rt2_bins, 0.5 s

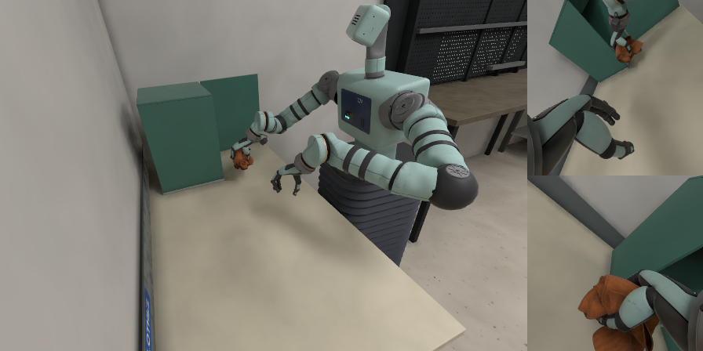R 541 -123 101, 6 -1 -100, 96 -27 6, 17, tips 12 19 105, 18 49 105, 3 49 105. L 448 181 134, 4 -4 -100, -73 68 -5, 40, tips 13 -13 105, 18 -66 105, 3 -66 105. Base. Camera 689 807 590, -22 -83 -51, -96 28 -4

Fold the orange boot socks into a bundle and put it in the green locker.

0 135 40 121 126 122 197 247 128 128 128 128 128 128 128 128 128 128 127 128 128 128 128 128 128 128 128 128 128 128 128 128 128 128 128 128
